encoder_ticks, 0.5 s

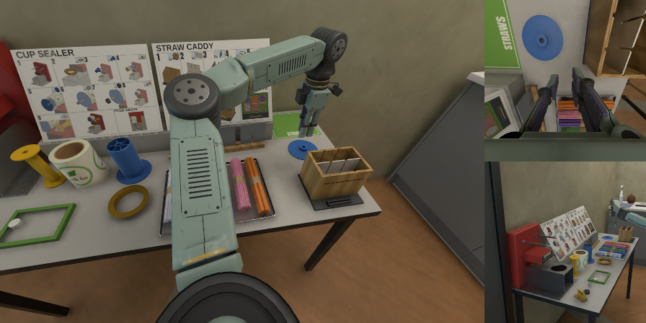R joints -9 110 88 77 71 96 20, 719 -308 165, -1 0 -100, -100 0 1, 24. Torso joints 570. Base. Camera 236 -14 551, 69 -12 -72, -17 -98 0
1950,3297,3052,2924,2851,3140,2276,24,570,0,0,2048

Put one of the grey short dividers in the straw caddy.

1911,3277,3071,2766,2884,3166,2460,24,570,0,0,2048
